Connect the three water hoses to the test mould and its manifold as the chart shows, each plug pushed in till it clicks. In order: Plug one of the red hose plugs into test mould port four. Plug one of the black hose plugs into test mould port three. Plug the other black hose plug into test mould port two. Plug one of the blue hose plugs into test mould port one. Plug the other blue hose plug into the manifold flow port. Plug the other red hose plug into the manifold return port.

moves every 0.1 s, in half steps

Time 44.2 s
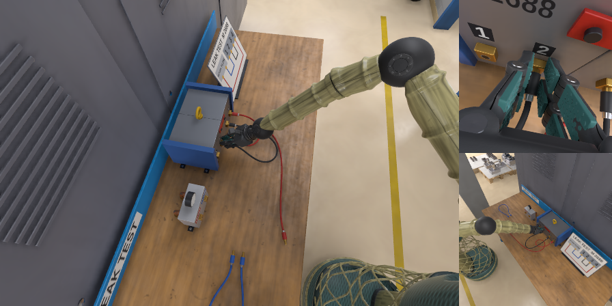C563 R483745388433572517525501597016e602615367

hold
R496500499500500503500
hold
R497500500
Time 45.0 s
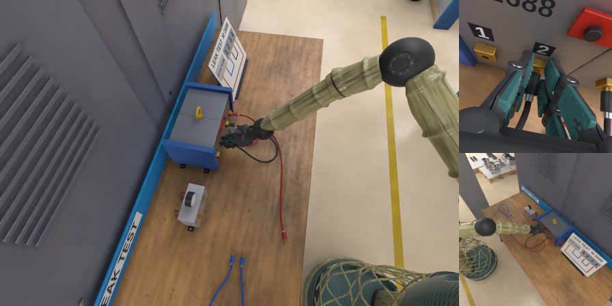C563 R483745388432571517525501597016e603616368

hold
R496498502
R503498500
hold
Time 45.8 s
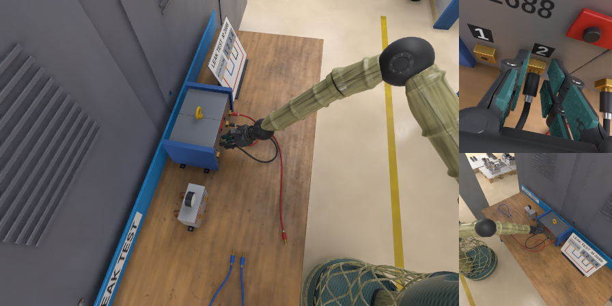C563 R483745389431570518525500597026e604616369

hold
hold
R498498496
hold
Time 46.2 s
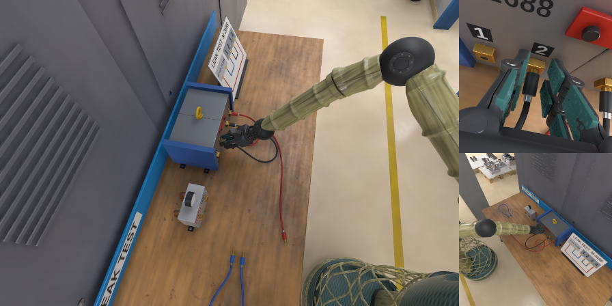C563 R483745389431570518525501597026e604617369

hold
hold
R511486496
R524472489
R537456473500506500500
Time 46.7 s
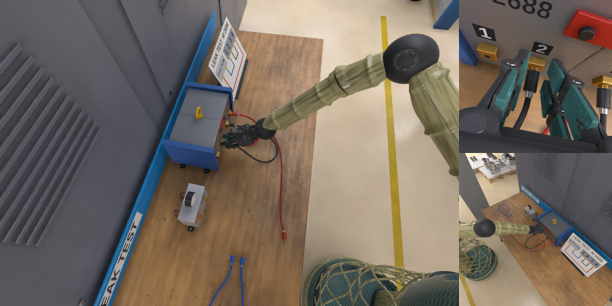C563 R485744388431570518525501597026e606614369

R543450455500512500500
R537452425501522498500e487416443
R530464399501530498504e454414417
R520478383501536498500e425424399
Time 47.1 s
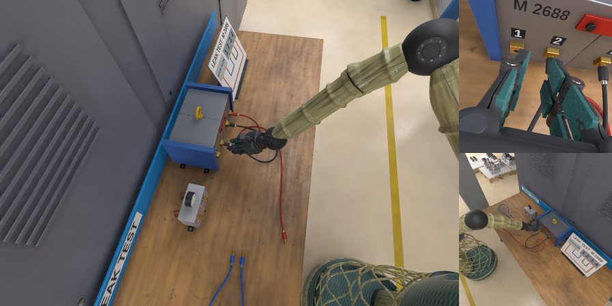C563 R494733373434570528539501592029e605598359

R512490379501542498507e408440388
R505498379501544498500e398456377
R501502378500546497505e397468366
R499502373500548497500e399476360
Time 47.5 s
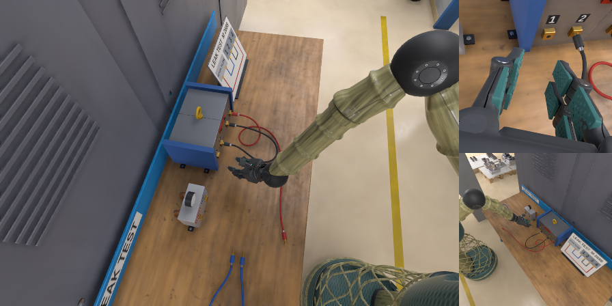C563 R496732347446570547566501575042e586588334

R500502369501548498505e408486359
R501502370501550498500e419498368
R502504373500550500505e430508380
R501504375500550500500
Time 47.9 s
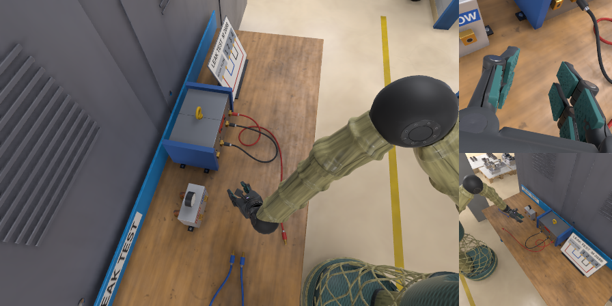C563 R496732320466571562588501547052e569586307

R501504375500548497504
R501504370498548499500
R500504372500546500500
R500504372500542500500
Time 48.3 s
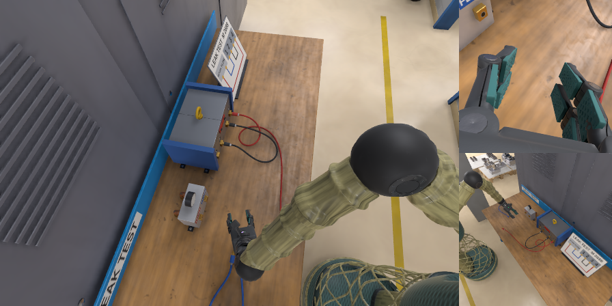C563 R497733294490571570599501513056e559592289

R501508370498540499500
R502516376498536499500
R501528383500530500500
R500544405500520500500
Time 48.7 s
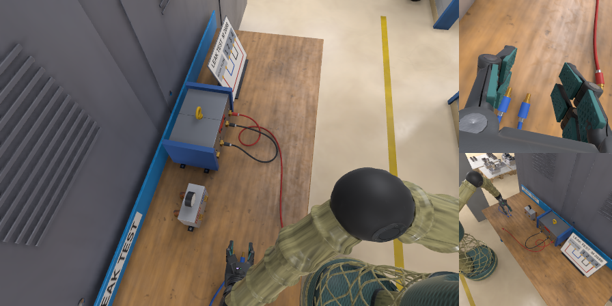C563 R497735270507571570599500489056e550601274

R500554433
R501550467
R502540488
R500522500
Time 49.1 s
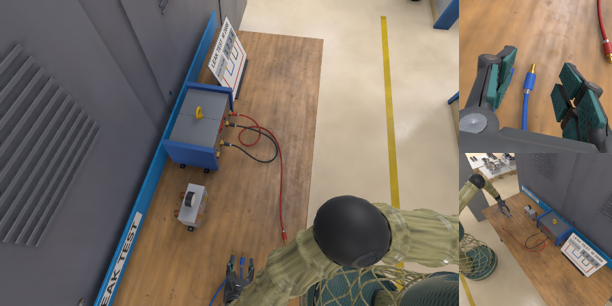C563 R497746258512571570599500483056e545610267

hold
hold
R501498498
R500500500500500500484
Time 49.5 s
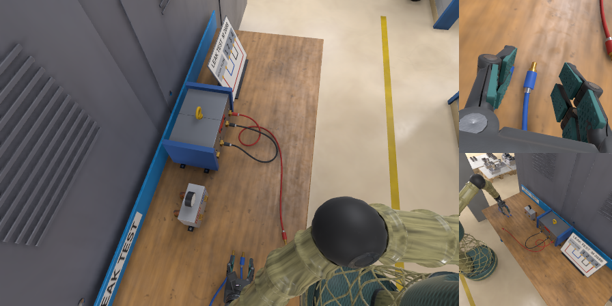C563 R497747258511571569599500484056e545611267

R502506504
R504514508498502499472
R503524512
R503532515500502500500
